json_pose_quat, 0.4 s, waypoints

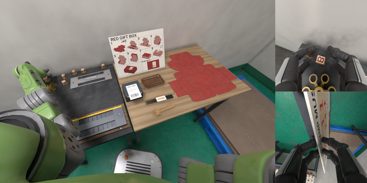R 22 -666 1003, 5 -37 -93, 85 50 -16, 0, tips 18 -7 145, 18 7 146, -18 7 146, -18 -6 146. L 553 803 871, 49 51 -71, 72 -69 0, 29, tips 18 23 145, 18 -22 145, -18 -22 145, -18 22 145. Base. Head 8 55. Camera 103 10 1457, 57 8 -82, 14 -99 0
{"right": {"position": [0.022, -0.666, 1.003], "rotation": [0.112, 0.476, 0.859, -0.153], "gripper": 0.000, "thumb": [0.018, -0.007, 0.145], "index": [0.018, 0.007, 0.146], "middle": [-0.018, 0.007, 0.146], "ring": [-0.018, -0.006, 0.146]}, "left": {"position": [0.553, 0.803, 0.871], "rotation": [0.150, -0.850, -0.363, -0.352], "gripper": 0.029, "thumb": [0.018, 0.023, 0.145], "index": [0.018, -0.022, 0.145], "middle": [-0.018, -0.022, 0.145], "ring": [-0.018, 0.022, 0.145]}, "base": [0.000, 0.000, 0.000], "head": [0.140, 0.959]}

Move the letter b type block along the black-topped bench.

{"right": {"position": [0.022, -0.666, 1.005], "rotation": [0.111, 0.476, 0.859, -0.155], "gripper": 0.001, "thumb": [0.018, 0.018, 0.130], "index": [0.018, -0.029, 0.121], "middle": [-0.018, -0.027, 0.125], "ring": [-0.018, 0.031, 0.117]}, "left": {"position": [0.552, 0.804, 0.864], "rotation": [0.148, -0.851, -0.362, -0.351], "gripper": 0.016, "thumb": [0.018, 0.015, 0.144], "index": [0.018, -0.010, 0.142], "middle": [-0.018, -0.010, 0.142], "ring": [-0.018, 0.010, 0.142]}}
